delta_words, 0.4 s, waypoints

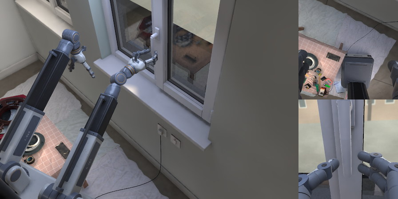R -32 917 1119, 65 -1 76, 76 -1 -65, 29, tips 0 -23 145, 12 23 146, -12 23 146. L -433 1056 1143, 0 100 0, 89 0 -45, 126, tips 0 75 145, 12 -74 147, -12 -74 147. Camera 2147, -4 75 66, 100 5 0

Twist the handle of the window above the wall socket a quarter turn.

R right 7 down 1 away 8 tipaway 0 close 8t500500501i500498500m500498500 L right 0
